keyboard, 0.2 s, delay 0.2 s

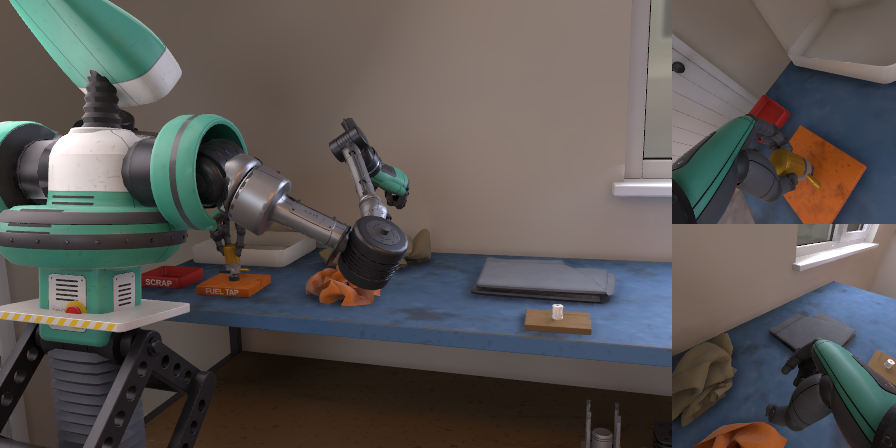R 108 218 1440, -9 82 57, 99 0 16, 30, tips 15 16 125, 15 77 126, 6 44 74, -10 40 67, -22 39 60. L -266 329 1524, 3 100 -2, 74 -3 -67, 28, tips 14 -26 124, 24 -67 126, 6 -70 125, -10 -43 56, -22 -41 51. Base. Camera 429, -1 18 98, 100 4 0

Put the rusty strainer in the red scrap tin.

L> r3 q4 x15
